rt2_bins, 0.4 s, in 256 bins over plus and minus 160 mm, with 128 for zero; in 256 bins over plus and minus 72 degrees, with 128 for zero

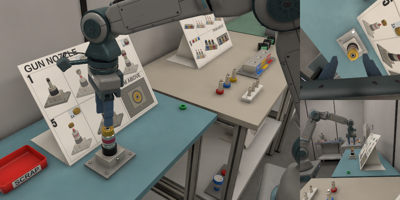R 566 114 165, 3 6 -100, 79 -61 -1, 56. Camera 206 574 547, 39 -77 -51, -89 -45 0

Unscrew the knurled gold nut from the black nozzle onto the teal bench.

0 130 129 124 124 129 127 125
